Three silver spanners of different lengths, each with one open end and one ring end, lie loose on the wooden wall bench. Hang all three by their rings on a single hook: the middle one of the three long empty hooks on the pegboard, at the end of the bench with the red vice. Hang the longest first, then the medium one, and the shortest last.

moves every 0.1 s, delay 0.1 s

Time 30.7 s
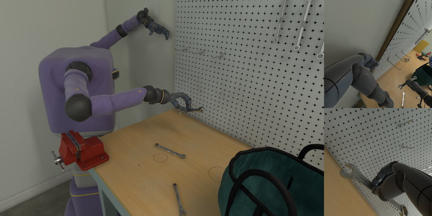C525 R527600473566574490566449556002t517532605i526549606m507549606e427572415 L497532578504551414404478483082t517511604i526408607m507408607e426534665

R482482513492483493500
R483482513492483493500
R483483513492483493500
R483483512492483493500
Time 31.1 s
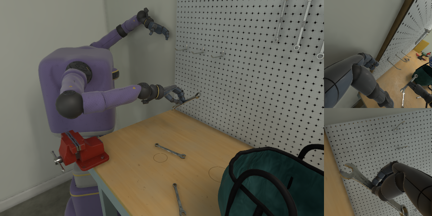C525 R520592478575566500543451576002t517532605i526549606m507549606e421568413 L497532578504551414404478483082t517511604i526408607m507408607e426534665

R485485510494486494500
R488488508495489495500
R490491508495490496500
R490490508495490496500
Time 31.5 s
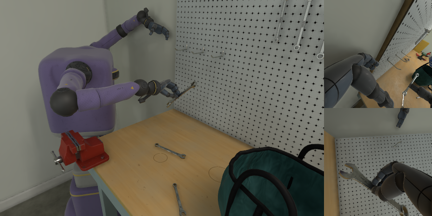C525 R515587482580560509523455586002t517532605i526549606m507549606e418566412 L497532578504551414404478483082t517511604i526408607m507408607e426534665

R490490507496490496500
R489490507496491496500
R490490507495491495500
R489488509495489495500
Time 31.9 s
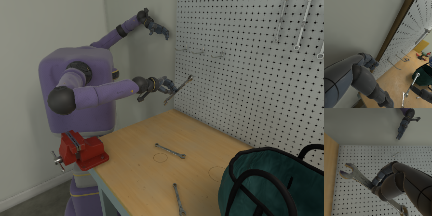C525 R511583485581556516509460591002t517532605i526549606m507549606e416564412 L497532578504551414404478483082t517511604i526408607m507408607e426534665

R487485511494486494500
R486483512493483493500
R492482513492482492500
R500482513492482492500
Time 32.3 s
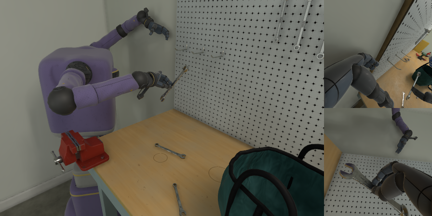C525 R506577490581550529486469594002t517532605i526549606m507549606e416564412 L497532578504551414404478483082t517511604i526408607m507408607e426534665

R508483514492483492500
R513483514492483492500
R515483514492483492500
R515483513492483493500
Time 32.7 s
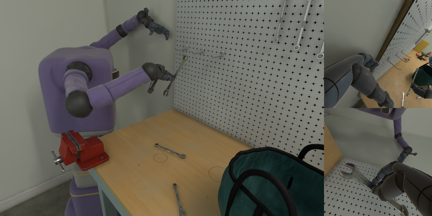C525 R511570496578545544459483590002t517532605i526549606m507549606e428569415 L497532578504551414404478483082t517511604i526408607m507408607e426534665

R514484512492485493500
R512486511494487494500
R508490509495490495500
R505493506497493497500
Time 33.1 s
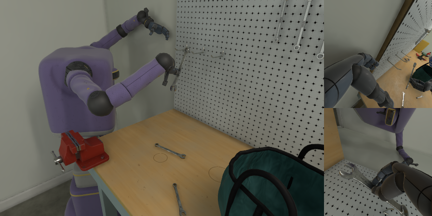C525 R517565501571543556439497579002t517532605i526549606m507549606e443572423 L497532578504551414404478483082t517511604i526408607m507408607e426534665

hold
R499497501
hold
hold
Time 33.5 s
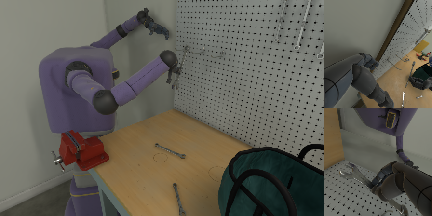C525 R518563502569543558436500577002t517532605i526549606m507549606e447572426 L497532578504551414404478483082t517511604i526408607m507408607e426534665

hold
hold
R499499501
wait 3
R503503506501500501500
R508508511501500502500
